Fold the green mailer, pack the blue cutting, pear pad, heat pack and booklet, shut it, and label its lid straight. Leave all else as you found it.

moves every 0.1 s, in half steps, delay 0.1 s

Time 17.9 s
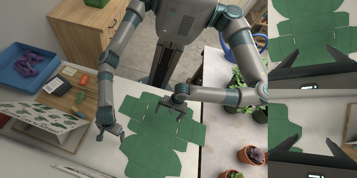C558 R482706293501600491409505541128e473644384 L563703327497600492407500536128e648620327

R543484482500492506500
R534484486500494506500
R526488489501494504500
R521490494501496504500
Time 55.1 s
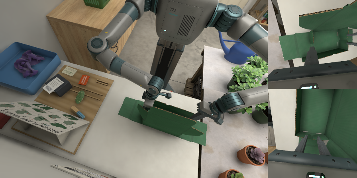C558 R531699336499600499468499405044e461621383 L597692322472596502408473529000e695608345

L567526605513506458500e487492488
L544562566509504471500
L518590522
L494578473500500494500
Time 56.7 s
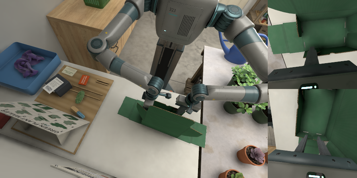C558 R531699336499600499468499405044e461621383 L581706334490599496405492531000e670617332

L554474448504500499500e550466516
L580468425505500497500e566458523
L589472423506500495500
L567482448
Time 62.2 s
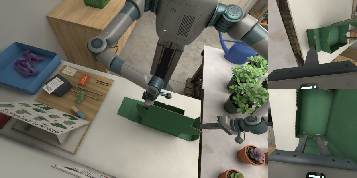C558 R531699336499600499468499405044e461621383 L617704311444581519423441525000e707616357

L512572495501500504500e482530490
L479574508497500491500
L456554513493500477500
L453530517491500470500
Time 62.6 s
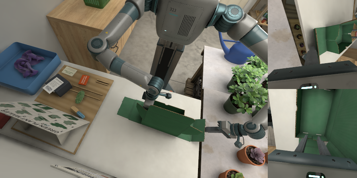C558 R531699336499600499468499405044e461621383 L617716311446582519422442526000e703620354

L463508509491500476500
L481502507
hold
hold
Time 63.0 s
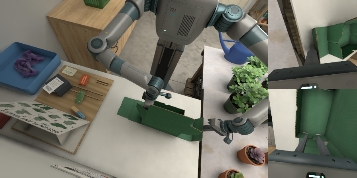C558 R531699336499600499468499405044e461621383 L613717312454588515417452528000e701619351

hold
hold
L497486501501500503500
L495474503
L491460503
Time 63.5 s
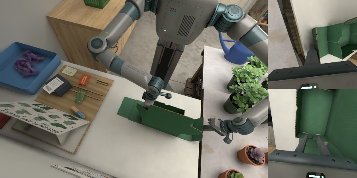C558 R531699336499600499468499405044e461621383 L613716312454587516417451528000e701619352

L486450506501500503500
L477444507501500504500
L469444511501500509513
L465448512504500514500
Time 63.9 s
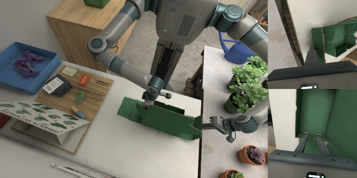C558 R531699336499600499468499405045e461621383 L610708313452586516418449527000e702616352

L463456511505500516524
L460466513507500519500e500500500
L456472513506500521510
L453480515507498523500
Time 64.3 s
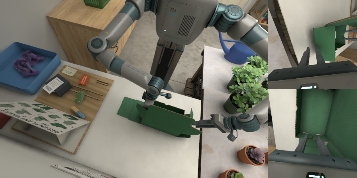C558 R531699336499600499468499405044e461621383 L604701315444580519424440525033e703616352

L451486516507498523509
L453484517506500521500
L455480515505500518500
L453482517
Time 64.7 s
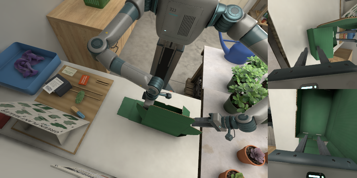C558 R531699336499600499468499405044e461621383 L596698317434572522432431523042e702619352

L450492518501500503500
L448498517497500495500
L453502517495500488507
L464506514488496477500e472472470
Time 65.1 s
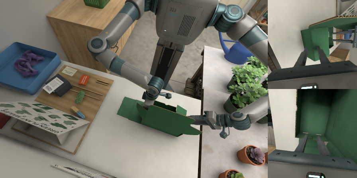C558 R531699336499600499468499405044e461621383 L588698320435573521431431523049e699619350

L476506511482494469505e465458464
L484506510478494464500
L489508509476492463504
L489510507472492462500
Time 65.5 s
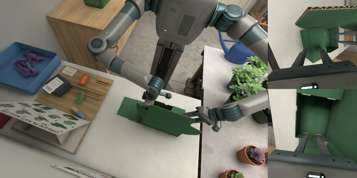C558 R531699336499600499468499405044e461621383 L585699321449585511419448527058e693612344

L491512508470492463500
L492516506469492465500
L494518505468492467500
L497522503466494468500
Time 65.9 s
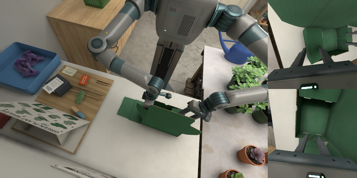C558 R531699336499600499468499405044e461621383 L584702323467594493409471530058e685610339

L499522502463494470495
L501528503461496471500e431524468
L501532503462496475493e431532472
L501538498466498483500e447538481
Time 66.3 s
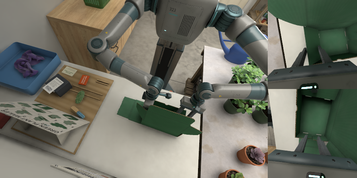C558 R531699336499600499468499405044e461621383 L584706323483594471405493531048e674613334

L502542492474498490500
L502530492
L502516494492500498482
L508506494
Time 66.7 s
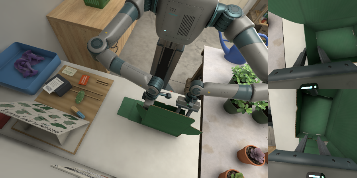C558 R531699336499600499468499405044e461621383 L585711322488591460405500531033e670619333

L513502493498500499490
L518500491500500500490
L518498491500500500490
L518496491501500498490
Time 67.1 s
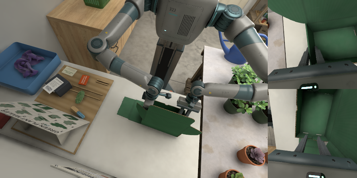C558 R531699336500600499468499405044e461621383 L586712321486591460405500532018e673618334

L514496494499500497491
L511496497499500497492
L509496499499500497494
L506498500501498498494
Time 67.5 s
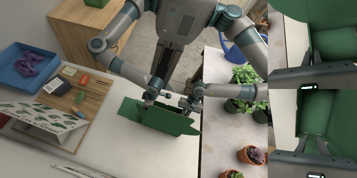C558 R531699336500600499468499405044e461621383 L587711320487591460405500532010e674618334

L506498500501498498495
L504498499500498500495
hold
hold
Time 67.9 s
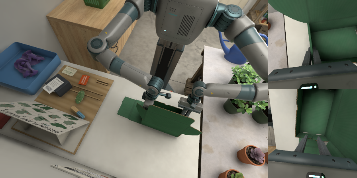C558 R531699336500600499468499405044e461621383 L588711320487591460405501532008e674618334

hold
hold
hold
L504514499500498500506
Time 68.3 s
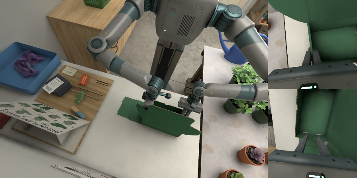C558 R531699336500600499468499405044e461621383 L588712320487591460405501532008e674618334

L504528499
L504528499
L504526499501498498506
hold
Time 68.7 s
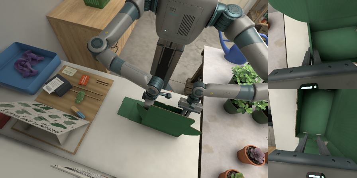C558 R531699336499600499468499405045e461621382 L588714320486590459405500532009e674620335

hold
L504512501
hold
hold
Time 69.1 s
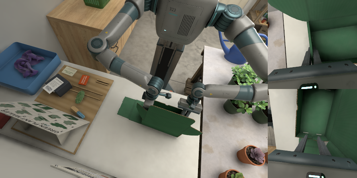C558 R531699336500600499468499405045e461621383 L588714320487590460405500532009e674620335

R502472507501502498500 L504510501501500498490
R507436511501508496493
R518428508501520492500
R527450502500532487494
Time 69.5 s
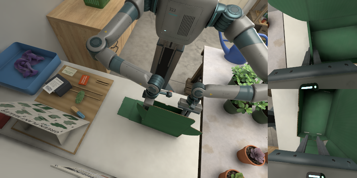C558 R532692337501600499464500407038e460618383 L588714320487590460405500532008e674620335

R530478497501540484500
R532492493500542481493
R532494491500544481500
R532496491500544481494
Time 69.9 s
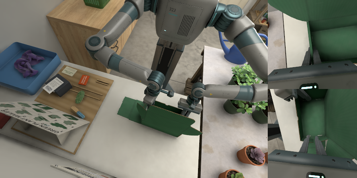C558 R538689336511599498443505418025e459621384 L588714320487590460405500532008e674620335

R532496491502544482500
R533496489500544481494e495520509
R533496489500544481500e495520509
R533494489500544481495e495522509 Le492500498
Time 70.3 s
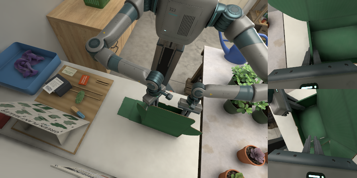C558 R543689334521598494425512435013e458624385 L588714320487590460405500532008e674620335

R533494489500544481500e497524510
R533494489500544479494
R535496490502544480500
R538496487502544480500
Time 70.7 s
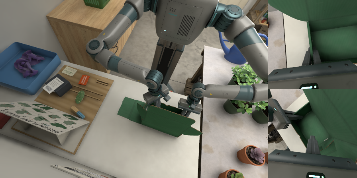C558 R549688332529595488412521457000e458628387 L588714320487591460405500532008e674620334

R548500482506542481500
R560504475509540480500
R571508468514540477500
R579510462514538475500
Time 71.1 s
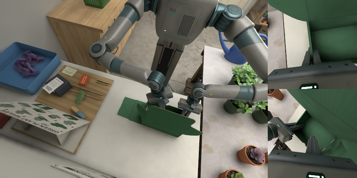C558 R558689328537592485408534481000e463634386 L588714320487591460405500532008e674620334

R584510459516538476500
R587512458516538476500
R587510458516538476500e567532481
R584512459516538476500
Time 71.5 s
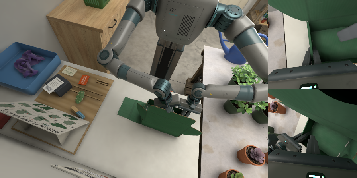C558 R572691321546587484412547505000e474640382 L588714320487591460405500532008e674620334

R582514461515536478500
R572522464515532480500
R550532476509522486500
R525540487
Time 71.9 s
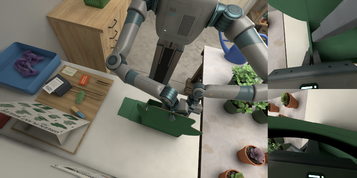C558 R585694314553583483421556525000e484646380 L588714320487591460405500532008e674619334

R507546498
R502546501
R499546502 L499508504501500498500
hold
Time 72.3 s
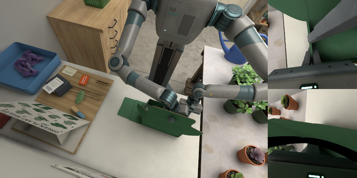C558 R586697313556581481423559526000e485649382 L588714320487591460405500532008e674619335

hold
hold
L499508504501500498508
hold
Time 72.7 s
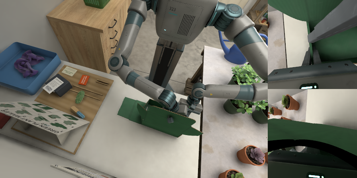C558 R586697313557580481424560526000e485649382 L588715320487591460405500532009e674619334

L499508502500500500508
hold
hold
hold
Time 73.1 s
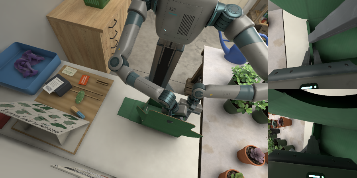C558 R586698313556581481424559526000e485650382 L588715320487591460405500532010e674620335

hold
hold
hold
hold
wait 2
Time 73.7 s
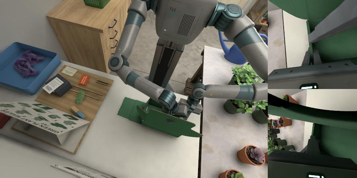C558 R586698313556581481424559526000e485650382 L588715320486591460405500532009e674620335

hold
hold
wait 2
R501502503
R496468505
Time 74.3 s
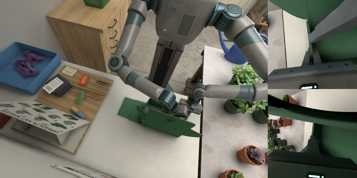C558 R586698314556581482424559527000e485649382 L588715320487591460405500532010e674620335

R474444515499502510500e469462490
R447426529494504511500e439454500 L499502502501500498508
R412438548492506512500e412460518
R391454558491508514500
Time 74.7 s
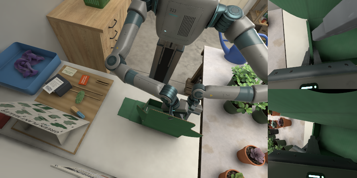C558 R579689317550584479421555527000e477643382 L588716319487591460405500531010e674620334

R382464561491508516500
R380470561490508518500 L499500504
R377474558490508518500
R372476552491508520500
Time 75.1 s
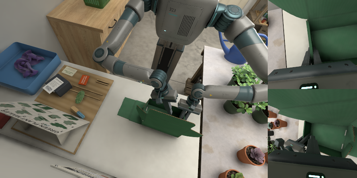C558 R559683327541586471417549528000e460639390 L588716320487591460405500531010e674620334

R367480544490508524500e415462551
R363484536491508529500e422456547
R361488529490508531500e426456548
R361490521492508531500
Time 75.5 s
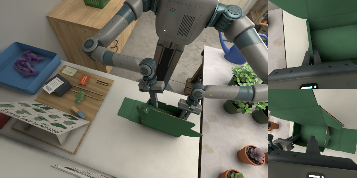C558 R537680333526590464412538530000e446633399 L588716320487591461405500531010e674620335

R369492496493506527500
R387494466495504523500
R412498428
R435502400
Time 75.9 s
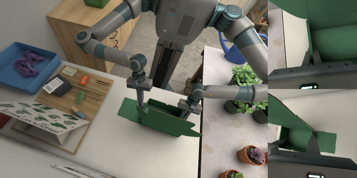C558 R517679329513591460409527531000e439628404 L588716320487591461405500531010e674620334

R451504384e525484466
R459504384e531486462
R472500418497502501500 L499498502499502502508
R484500457
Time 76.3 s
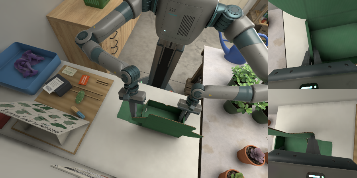C558 R509680310512591461409526532000e443625399 L588716320488591461405501531010e673620334

hold
hold
hold
hold
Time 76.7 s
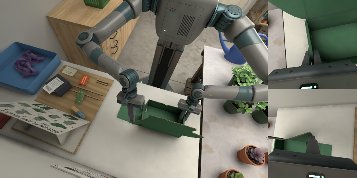C558 R508680309512591460409526532000e443625398 L588716320488591461405501531010e673620334

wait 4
R499498504
hold
hold
hold
R512500542
R525504579
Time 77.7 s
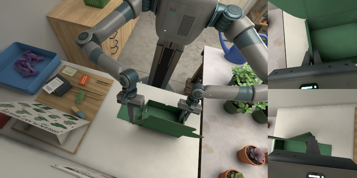C558 R508680309511591460409526532000e443625399 L588716320488591461405501531010e673620334

R537512608499500497500
R538526611497500495500e474530542
R536554587495500488500
R530586558495500482500
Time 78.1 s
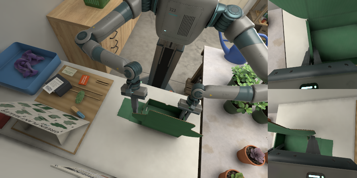C558 R514683325513590459409527532000e438631406 L588716320487591461405500531010e674620335

R520608529497500484500
R515614513497498489500
R534594505503496490500
R562566496509494486500e537538482
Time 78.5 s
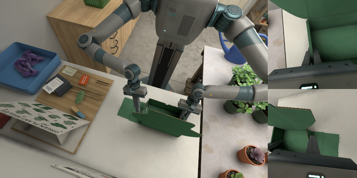C558 R518701330520588457412535531000e439643413 L588716320487591461405500531010e674620335

R584536480514492481500
R588520461515490480500 L501500503
R573508441511492485500
R555502433
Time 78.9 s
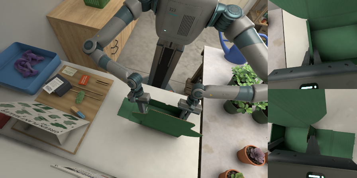C558 R531708326531588465414542530000e448646405 L588716320487591460405500531010e674620335

R531500449
R511498478
R479496527499502502500
R451494568500502506500e448490544
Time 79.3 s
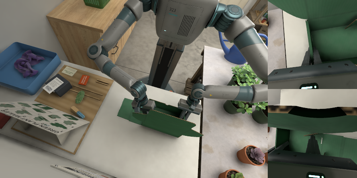C558 R536708318533588467415543529000e452646401 L588716320487591460405500531010e674620335

R422492587505500516500
R410490587513498525500
R422488580522496530500
R445490581530496531500
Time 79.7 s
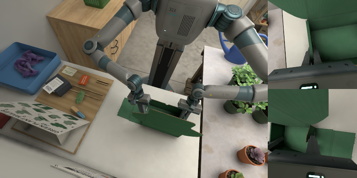C558 R524707331525592470411534531000e443641407 L588716320487591461405500531010e674620335

R484492589537494529500
R518492590538494525500e536474446
R552492554527496519500e557484432
R574494511515498513500
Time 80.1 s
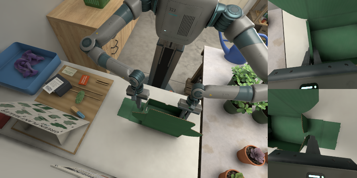C558 R521706345511599489407514533000e446637401 L588716320487591461405500531010e674620335

R594496481503500509500
R604498483496500505500
R601498505
R588498526496500501500
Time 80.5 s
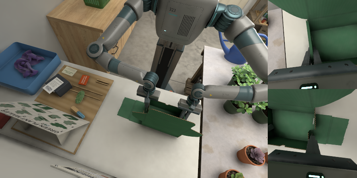C558 R537706343506600492406508533000e460638389 L588716320487591461405500531010e674620335

R558498529
R522498517
R466498494
R417498478502500501500
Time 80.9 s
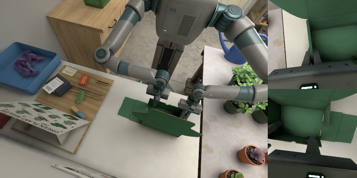C558 R546705347505599491406508533000e464640388 L588716320487591461405500532010e674620335

R380500483504500501500e421474544
R366504500504500501500e414472554
R362506517505500504500
R363506528507500504500
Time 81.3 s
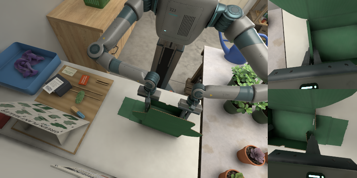C558 R527706345505600493406507533000e450636396 L588716320487591461405500532010e674620335

R362506532507500504500
R361508534507500504500
R363508534506500506500
R368514534506500506500e441478567
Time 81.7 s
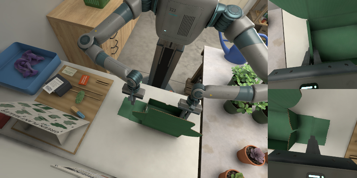C558 R504707350502600497406503533000e437633410 L588716320487591461405500532010e674620335

R390540528507500504500
R420566521505500504500
R456560513
hold
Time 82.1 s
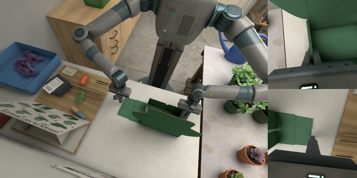C558 R486715354500600500406500533000e431633418 L588716320487591461405500532010e674620335

R495508503
hold
hold
hold
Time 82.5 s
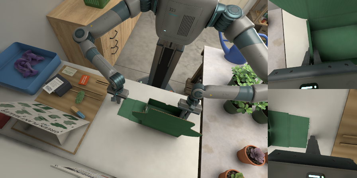C558 R485718354500600500406499533000e431634418 L588716320487591461405500532010e674620335

R507504498498498499500
R514508494
R521506492
R525502493
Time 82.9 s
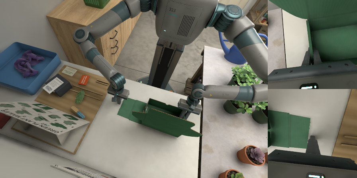C558 R486719353500600500405500532000e432635417 L588716320487591461405500532010e674620335

R518498495
R511496499
R508482501
R508466501
